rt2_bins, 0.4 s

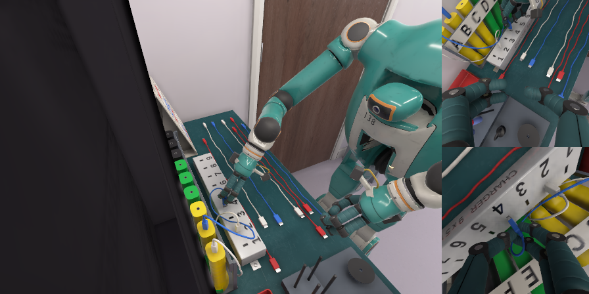R 618 -120 84, 65 8 -75, 45 75 47, 0, tips 0 -5 144, 12 12 147, -12 2 144. L 469 105 161, 43 -47 -77, -89 -37 -27, 24, tips 0 21 129, 12 -20 131, -12 -20 131. Base. Camera 808 253 633, -34 -68 -65, -88 47 -4

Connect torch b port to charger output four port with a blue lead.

0 128 128 124 128 128 128 255 128 128 128 128 128 128 128 128 128 128 128 128 128 128 128 206 128 128 128 128 128 128 128 128 128 128 128 128
